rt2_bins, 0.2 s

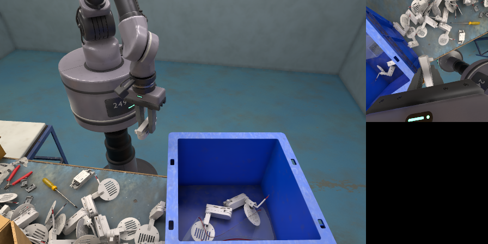R 451 -55 337, -1 -1 -100, -87 -50 1, 25. Camera 972 -331 860, -59 47 -65, 61 79 2

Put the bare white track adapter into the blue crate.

0 160 150 128 127 128 140 255
